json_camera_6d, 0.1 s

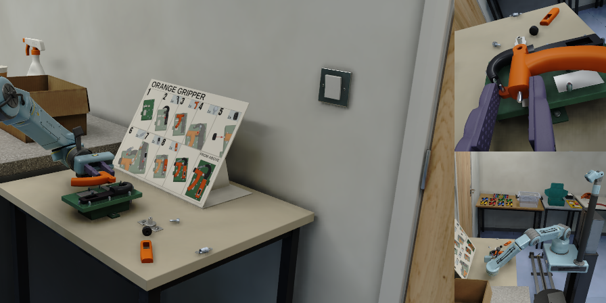R -328 60 1399, 63 37 -68, -76 13 -64, 29. Base. Camera 544, 6 -96 -28
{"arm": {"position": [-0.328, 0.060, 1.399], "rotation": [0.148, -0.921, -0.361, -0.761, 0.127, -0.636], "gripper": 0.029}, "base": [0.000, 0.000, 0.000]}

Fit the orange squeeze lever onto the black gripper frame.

{"arm": {"position": [-0.327, 0.064, 1.400], "rotation": [0.149, -0.921, -0.360, -0.761, 0.126, -0.636], "gripper": 0.019}, "base": [0.000, 0.000, 0.000]}
